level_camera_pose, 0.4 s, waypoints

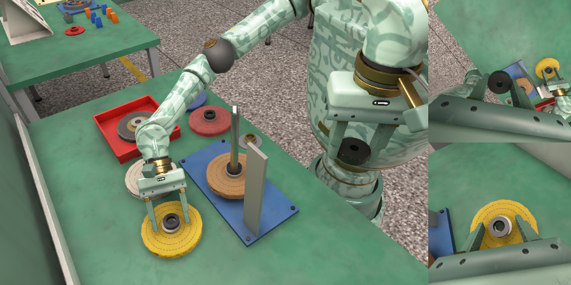R -127 637 385, 20 68 -70, -96 0 -28, 66. L 196 329 313, 1 100 0, -99 1 16, 45. Base. Camera 675, -2 70 72, 100 4 0
R468659346520568430404500472066 L549582328501600500401501516045 B500500500

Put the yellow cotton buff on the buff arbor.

R468660346520568430404500473032 L549582328501600500401501516035
